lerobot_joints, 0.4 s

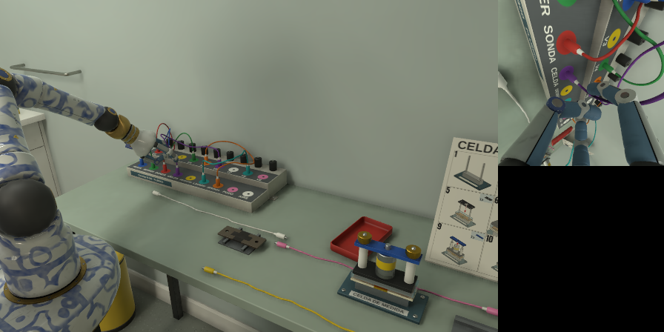R joints -71 53 -55 100 -2 22 70, 622 170 96, 62 -36 -70, 60 -35 72, 24, tips 0 21 119, 17 9 146, -17 10 147. Torso joints 537. Base. Camera -262 -752 626, 75 52 -41, 55 -83 -5
{"j1.pos": -70.7, "j2.pos": 53.3, "j3.pos": -55.1, "j4.pos": 99.7, "j5.pos": -1.9, "j6.pos": 21.7, "j7.pos": 70.2, "grip.pos": 17, "thumb_x.pos": 0.0, "thumb_y.pos": 21.3, "thumb_z.pos": 119.3, "index_x.pos": 17.2, "index_y.pos": 9.0, "index_z.pos": 146.0, "middle_x.pos": -17.1, "middle_y.pos": 9.8, "middle_z.pos": 147.0, "t1.pos": 537.3, "forward.pos": 0.0, "left.pos": 0.0, "turn_left.pos": 0.0}

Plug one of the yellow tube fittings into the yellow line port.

{"j1.pos": -71.0, "j2.pos": 47.0, "j3.pos": -55.5, "j4.pos": 100.5, "j5.pos": -2.3, "j6.pos": 27.4, "j7.pos": 67.7, "grip.pos": 17, "thumb_x.pos": 0.0, "thumb_y.pos": 21.2, "thumb_z.pos": 119.3, "index_x.pos": 17.9, "index_y.pos": 8.8, "index_z.pos": 146.1, "middle_x.pos": -17.0, "middle_y.pos": 9.9, "middle_z.pos": 147.0, "t1.pos": 537.2, "forward.pos": 0.0, "left.pos": 0.0, "turn_left.pos": 0.0}
